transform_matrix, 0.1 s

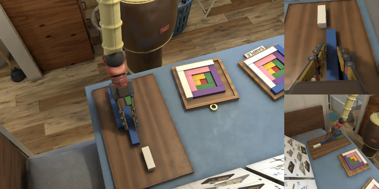R 496 -445 48, 63 -28 -72, -40 -92 0, 28. Camera 966 -683 1046, -46 30 -84, 62 78 -6
matrix: 0.661 -0.400 0.635 0.496 -0.288 -0.917 -0.277 -0.445 0.693 0.000 -0.721 0.048; gripper: 0.028

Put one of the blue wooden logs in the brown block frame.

matrix: 0.661 -0.400 0.635 0.497 -0.288 -0.917 -0.278 -0.446 0.693 0.001 -0.721 0.052; gripper: 0.020
